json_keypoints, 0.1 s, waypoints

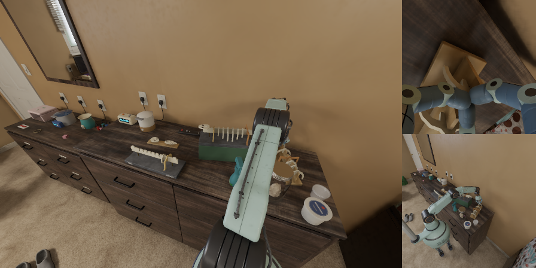R -115 -710 1010, -30 -12 -95, -88 -35 32, 2, tips 0 -6 130, 9 4 133, -10 4 133. Base. Head -64 36. Camera 8 131 1580, 36 -73 -59, -90 -44 0
{"arm": {"points": [-78.2, -695.8, 1123.6, -104.9, -706.0, 1006.5, -124.1, -713.7, 1013.6], "thumb": [0.0, -6.3, 129.6], "index": [9.2, 3.5, 133.0], "middle": [-10.2, 3.6, 132.9]}, "base": [0.0, 0.0, 0.000], "head": [-1.116, 0.628]}

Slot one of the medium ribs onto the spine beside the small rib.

{"arm": {"points": [-78.9, -696.2, 1135.6, -106.4, -706.9, 1018.8, -124.0, -713.9, 1025.3], "thumb": [0.0, -3.0, 127.6], "index": [-3.1, -1.5, 123.4], "middle": [2.5, -0.9, 123.4]}, "base": [-0.1, -0.1, 0.000], "head": [-1.112, 0.630]}
